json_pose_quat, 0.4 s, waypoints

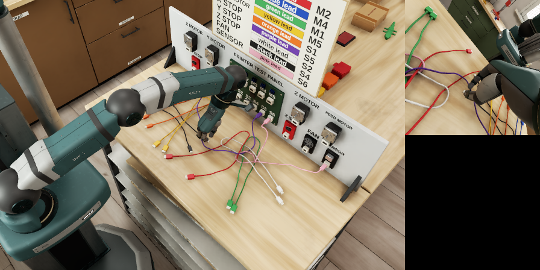R 175 563 35, -11 8 -99, -2 -100 -8, 0, tips 16 36 123, 17 58 124, 6 43 73. Base. Camera 715 27 1009, -45 42 -78, 69 72 -1
{"arm": {"position": [0.175, 0.563, 0.035], "rotation": [0.038, -0.998, 0.009, 0.056], "gripper": 0.000, "thumb": [0.016, 0.036, 0.123], "index": [0.017, 0.058, 0.124], "middle": [0.006, 0.043, 0.073]}, "base": [0.000, 0.000, 0.000]}

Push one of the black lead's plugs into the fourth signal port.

{"arm": {"position": [0.171, 0.565, 0.016], "rotation": [0.020, -0.998, 0.013, 0.054], "gripper": 0.009, "thumb": [0.015, 0.029, 0.125], "index": [0.015, 0.065, 0.126], "middle": [0.006, 0.043, 0.075]}}
